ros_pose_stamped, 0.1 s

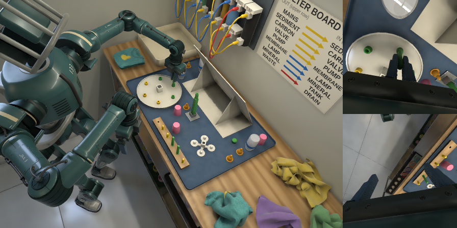R 407 -83 1095, 0 0 -100, 0 100 0, 110. L 443 438 928, 0 -1 -100, 90 -44 1, 11. Base. Camera 640 -503 1877, -12 59 -80, 96 27 6
right_pose: {position: {x: 0.4069, y: -0.0831, z: 1.0950}, orientation: {x: 0.000, y: 1.000, z: 0.001, w: 0.001}}
right_gripper: {position: 0.1100}
left_pose: {position: {x: 0.4431, y: 0.4376, z: 0.9282}, orientation: {x: 0.847, y: 0.531, z: 0.000, w: 0.003}}
left_gripper: {position: 0.0109}
base: {forward: 0.0000, left: 0.0000, turn_left: 0.000}

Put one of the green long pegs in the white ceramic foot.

right_pose: {position: {x: 0.4081, y: -0.0823, z: 1.0947}, orientation: {x: 0.000, y: 1.000, z: 0.000, w: 0.000}}
left_pose: {position: {x: 0.4431, y: 0.4377, z: 0.9162}, orientation: {x: 0.848, y: 0.530, z: -0.002, w: 0.004}}
left_gripper: {position: 0.0000}
